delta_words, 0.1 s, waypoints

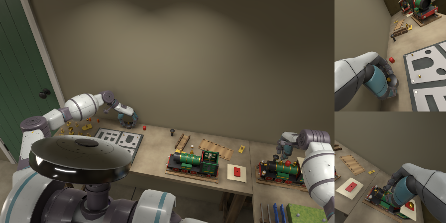R 558 858 711, 0 100 0, 20 0 98, 13, tips 22 41 153, 34 75 155, 9 74 154. L -257 1079 1154, 2 100 0, -99 2 -13, 42, tips 22 -26 153, 33 -89 154, 8 -89 154. Base. Camera 1115, 0 64 77, 100 -1 0

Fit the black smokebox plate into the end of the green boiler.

R right 0 ccw 1t499500500i500500500 L right 10 up 50 near 16 tipaway 2 ccw 3 tipright 6 close 14t501480496i499510498m500510497 B500500500
